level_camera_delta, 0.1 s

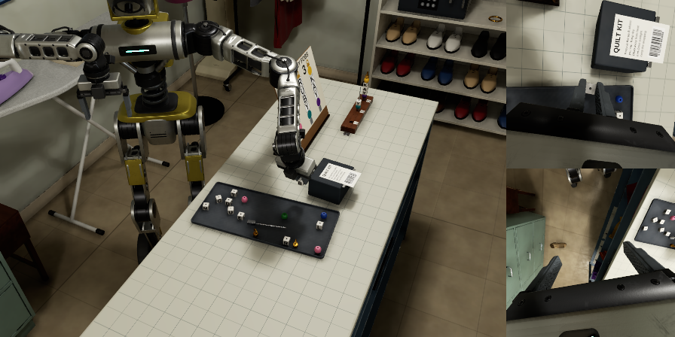R -451 781 1199, 0 100 0, 100 0 6, 110. L 114 1008 1147, 23 91 34, 83 0 -56, 17. Base. Camera 1113, -2 64 77, 100 4 0

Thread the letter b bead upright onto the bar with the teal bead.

R500500500 L531469528496507503494 B500500500
